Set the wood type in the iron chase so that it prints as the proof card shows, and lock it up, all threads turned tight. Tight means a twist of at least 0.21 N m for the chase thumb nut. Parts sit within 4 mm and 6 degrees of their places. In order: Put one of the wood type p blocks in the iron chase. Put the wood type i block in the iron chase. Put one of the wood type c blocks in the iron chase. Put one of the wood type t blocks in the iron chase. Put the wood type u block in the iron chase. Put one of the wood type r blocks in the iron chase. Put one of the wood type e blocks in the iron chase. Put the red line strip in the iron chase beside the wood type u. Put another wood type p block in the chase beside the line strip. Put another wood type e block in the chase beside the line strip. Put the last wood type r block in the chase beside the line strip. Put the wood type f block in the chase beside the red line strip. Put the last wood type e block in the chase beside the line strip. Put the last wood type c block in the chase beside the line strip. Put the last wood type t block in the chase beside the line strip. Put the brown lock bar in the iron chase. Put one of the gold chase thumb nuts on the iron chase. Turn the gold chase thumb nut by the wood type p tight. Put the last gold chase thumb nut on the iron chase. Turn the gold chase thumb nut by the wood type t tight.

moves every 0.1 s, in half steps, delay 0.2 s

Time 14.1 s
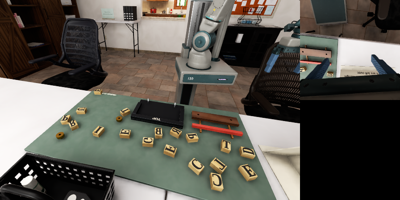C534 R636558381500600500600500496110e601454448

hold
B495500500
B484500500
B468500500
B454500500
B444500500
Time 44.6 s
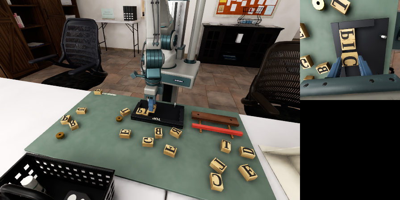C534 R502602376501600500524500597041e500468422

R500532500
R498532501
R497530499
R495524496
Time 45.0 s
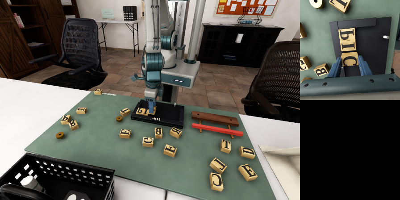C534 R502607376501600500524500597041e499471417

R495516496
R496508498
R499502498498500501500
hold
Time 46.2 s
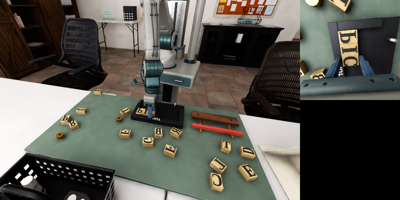C534 R501612376500600500524500597048e499474414

R481448504500510500500
R458438509500522500510
R425454515500540500500
R400484520500554500500
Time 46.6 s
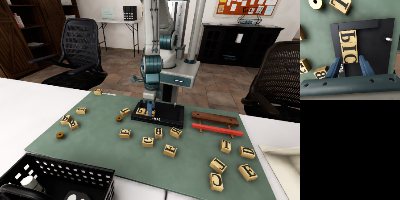C534 R500606376500600500526500596048e499470419

R384508521500560500500
R387518522500560500500
R410528518500548500500
R440536512500532500500
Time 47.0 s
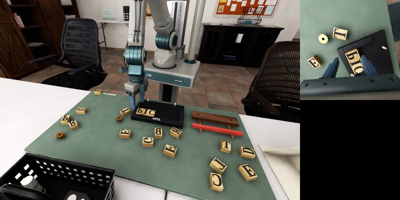C534 R479601380500600499561500579058e490469426

R470526506500516500500
hold
hold
hold
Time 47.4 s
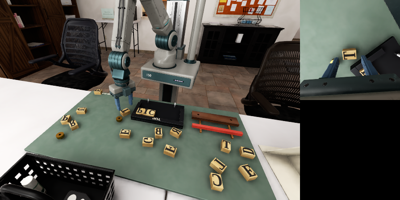C534 R468607382501600499576500564058e485473424

R499520498
R499538498
R500540500
R500526500
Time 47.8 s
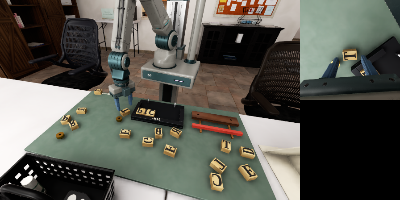C534 R468608382501600499576500565058e484473423

R500512500
R502506499500500500460
R500500500500500500460
R500498500500500500460
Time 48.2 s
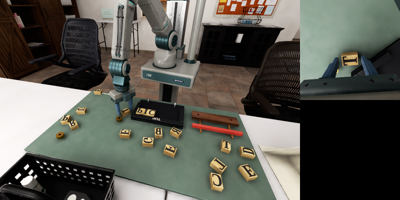C534 R468614382501600499576500565058e482477420

R500498500500500500490
R500498500500500500490
R500488500500500500490
R500474500
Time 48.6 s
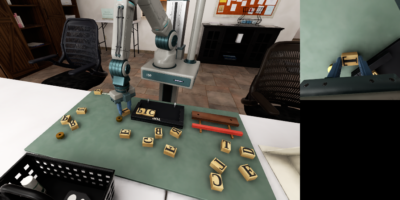C534 R468614382501600500576500565041e483477420

R500452500
R503436501
R518440498500492500500
R537458494500484500500
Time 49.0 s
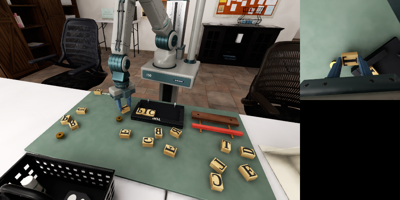C534 R468607382500600499576500565041e484474423

R569474487500470500500
R591482481500460500500
R605488479500454500500
R607496480500454500500
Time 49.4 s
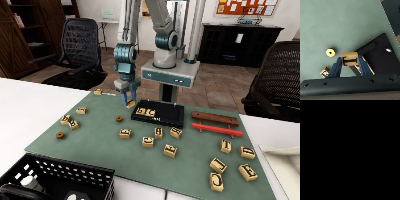C534 R480598380500600499563501578041e492467428

R607504480500454500500
R603510480500456500500e544504472
R582520485500466500500
R555526492502478499500
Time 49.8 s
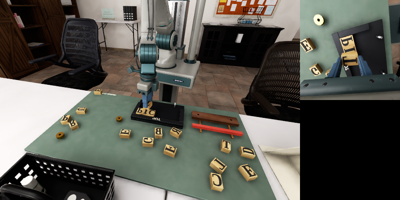C534 R502599376500600499534501594041e501466424

R527520496501488497500
R508506497499496498500
hold
hold
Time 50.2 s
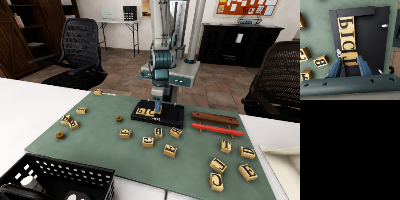C534 R509602374501600500524500597041e504468420

R500512500
R501522502
R501532502
R500532500
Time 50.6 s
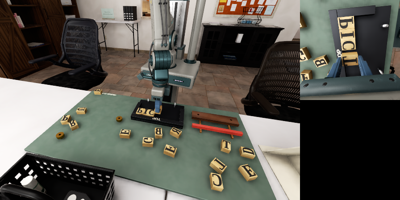C534 R510604375501600500524500597041e504469418

R496530498
R494524495
R495516496
R499508498
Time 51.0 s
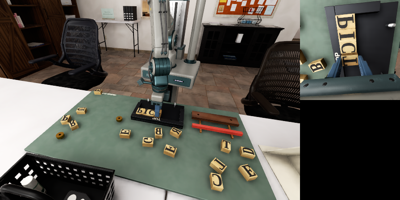C534 R509610374501600500524500597041e503473414

hold
hold
hold
R499500498500500500510
R499500498500500500507
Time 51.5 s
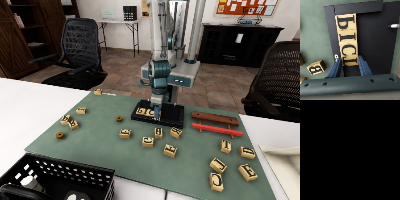C534 R509612374501600500524500597041e503474413

hold
hold
R501494502
R501480502
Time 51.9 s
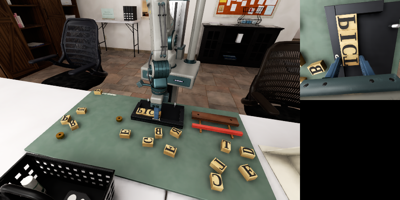C534 R509612374501600500524500597048e503474413

R488462503500504500500
R465444505500512500500
R431448509500526500510
R394466512500540500500
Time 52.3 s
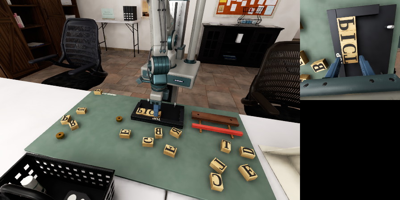C534 R507606374501600500526500597048e503472416

R368488516500548500500
R358496515500552500500
R359498517500552500500
R360500516500552500500
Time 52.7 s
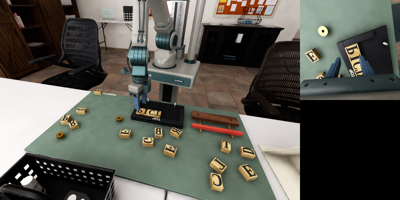C534 R481600377501600499556500583048e492469425

R359502517500552500500
R359504517501552502500
R359508517501552502500
R360512516500552500500
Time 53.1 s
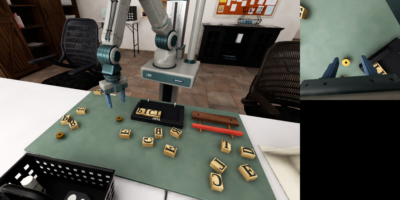C534 R452600380501600499582500557058e480473428

R360514516500552500500
R360516516498552501500
R378518513499546503500
R410522511501534502500
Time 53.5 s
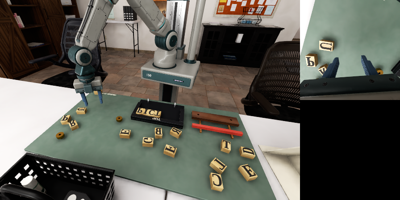C534 R423603382501600499597499522058e467483428

R448520506500520500500
R479510502
R496502501
hold
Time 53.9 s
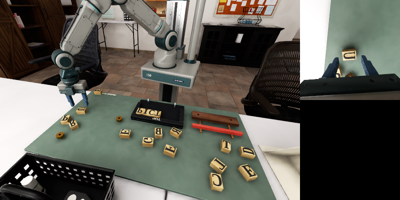C534 R410607384501600499600499506058e461490427

hold
hold
R500520500
R502538499500498500500
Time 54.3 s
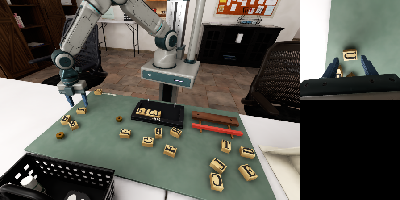C534 R410607384501600499600499506058e461490427

R500540500
R500526500
hold
R500504500501500502460
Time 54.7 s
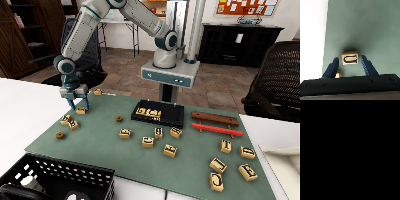C534 R410613384501600499600499507058e459494425

R499500498501500502460
R500500500500500500460
R500500500500500500490
R500498500500500500490
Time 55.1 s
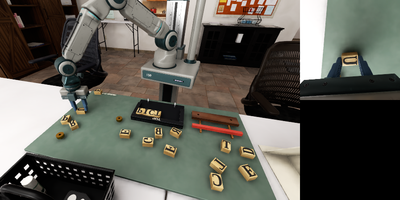C534 R410614384500600500600500507041e459494425

R500488500500500500490
R504472499500502500500
R521442498498510501500
R547422494500524500500
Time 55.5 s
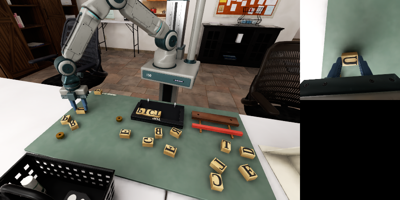C534 R411612384500600500600500506041e460493425

R583434490500542500500
R615466487502558499500
R631486486502566499500
R634490483500568500500
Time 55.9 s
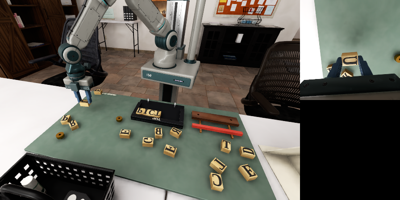C534 R426600382500600499598500479041e473480425

R632492484499566498500
R632494484499566498500e595470479
R631496486500568500500e596474480
R632498484502568499500e594478484
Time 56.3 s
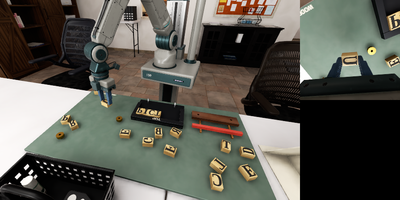C534 R450598380500600499581500441041e487473422

R632500484502568499500
R631502483499568498500
R632504484500566500500
R631506486500566500500
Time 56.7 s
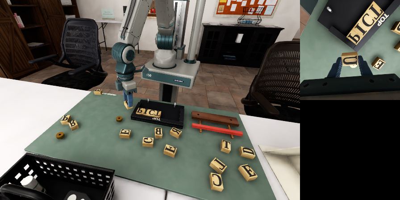C534 R481598376500600500538500408041e511468418

R631510486500568500500
R625512485499566498500
R601516489499552498500
R568518492500534500500
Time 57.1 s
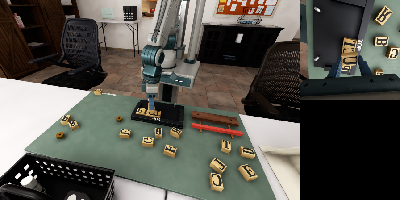C534 R504600374500600500498500400041e526468417

R534514496500518500500
hold
hold
hold
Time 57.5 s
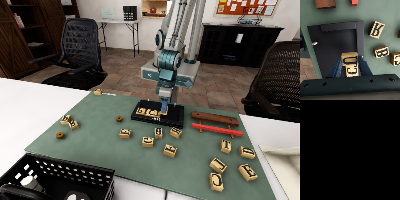C534 R517603373500600500476500403041e537470416

R500510500
R500520500
R500530500
R499534498
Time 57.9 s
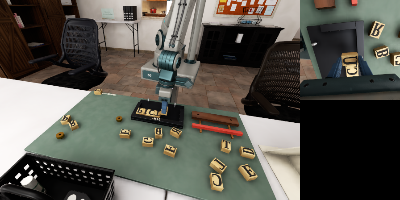C534 R517605373500600500476500403041e536471415

R496530498
R493524497
R496514498
R499508498
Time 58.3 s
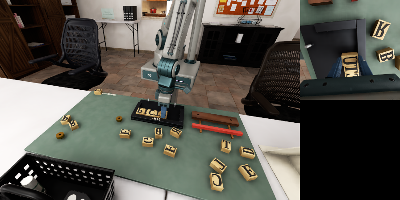C534 R516611373500600500476500403041e535474410

R499504498
hold
hold
R499500498500500500510
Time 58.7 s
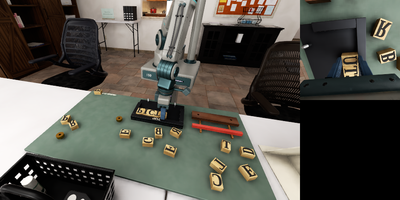C534 R516612373501600500476500403041e534475409

R499500498500500500507
hold
hold
R501492502
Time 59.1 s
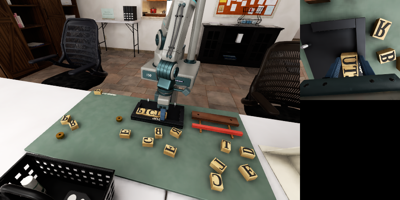C534 R516612372501600500476500403048e534475409

R501480502
R503462498500492500500
R505446487500480500500
R513450469500458500510
R522472454500434500500
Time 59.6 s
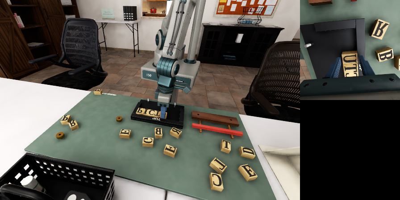C534 R516606372501600500480500402048e535471414

R528494442500418500500
R530504438500414500500
R530510438500414500500
R529514439500414500500
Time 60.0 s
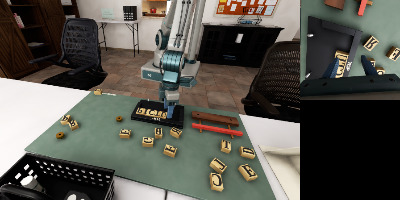C534 R521601362501600500527500404058e534473412

R526520446500424500500
R519524460500444500500
R511522478500466500500
R506512491
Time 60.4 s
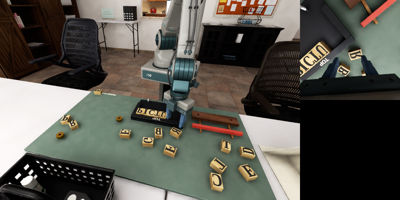C534 R527605351500600500575500433058e532479405

hold
R500500500
hold
hold
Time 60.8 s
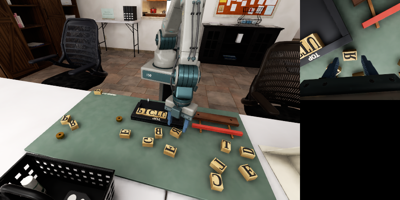C534 R528607349500600500581500441058e532480404

R498518501
R498536501
R500540500
R500526500
R500512500
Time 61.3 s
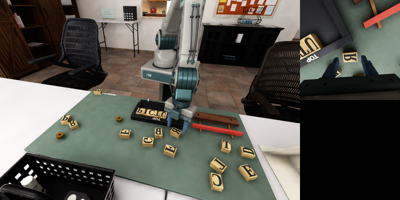C534 R528612349500600501581500441058e532483401

R497506499499500498460
R499502498499500498460
R500500500500500500460
hold
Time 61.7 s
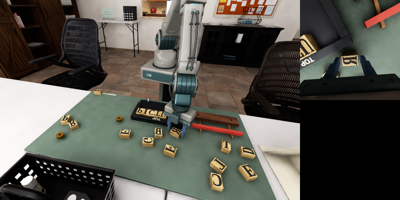C534 R528614349501600500581500441042e531484400

R500498500
R498488501
R498474501
R500450500
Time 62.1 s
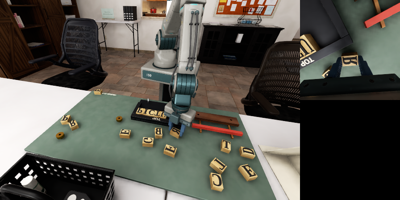C534 R528614349501600500581500441041e531484400

R501436502500496500500
R499446506500484500500
R497468514500468500500
R495484525500442500500
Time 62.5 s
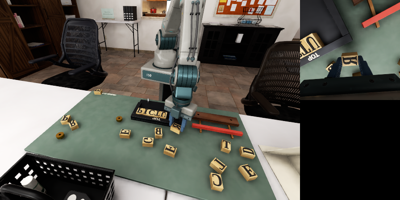C534 R528604349501600500582499443041e531477406

R494488533500420500500
R494490538500408500500
R494492538501406502500
R494496538501406502500
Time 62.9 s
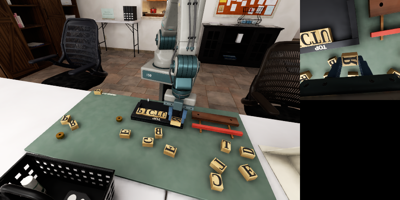C534 R527600353501600500597499476041e527474410

R494498538502406499500
R493500536502406499500
R493502536500406500500
R494504538500406500500
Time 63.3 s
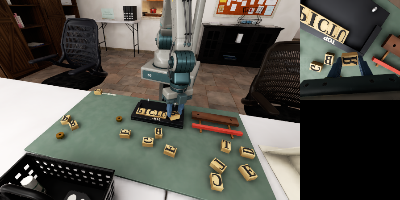C534 R526599361500600500591500542041e519470414

R494508538500410500500
R496512529500428500500
R496514519500452500500
R500510510500476500500
